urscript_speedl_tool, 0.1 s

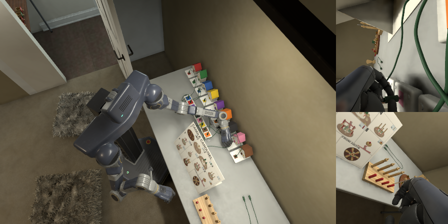R -55 1345 108, -1 94 -34, 100 1 -2, 11, tips 18 28 106, 17 66 108, 6 43 74, -10 40 66, -21 39 60. L 422 1571 504, 60 74 -32, 34 12 93, 0, tips 17 -36 106, 18 -57 109, 7 -45 63, -10 -43 56, -22 -41 51. Base. Camera 1607, -3 89 45, 100 3 0

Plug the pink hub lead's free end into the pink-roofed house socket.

speedl(in_tool([0.000, 0.000, 0.000, 0.00, 0.00, 0.00]), a=5) # right
rq_move(226) # right
set_thumb([0.000, 0.000, 0.000]) # right
set_index([0.000, 0.000, 0.000]) # right
set_middle([0.000, 0.000, 0.000]) # right
set_ring([0.000, 0.000, 0.000]) # right
set_little([0.000, 0.000, 0.000]) # right
speedl(in_tool([0.033, 0.002, 0.023, 0.07, -0.02, -0.05]), a=5) # left
rq_move(255) # left
set_thumb([0.000, 0.000, 0.000]) # left
set_index([0.000, 0.000, 0.000]) # left
set_middle([0.000, 0.000, 0.000]) # left
set_ring([0.000, 0.000, 0.000]) # left
set_little([0.000, 0.000, 0.000]) # left
set_base([0.000, 0.000, 0.00])
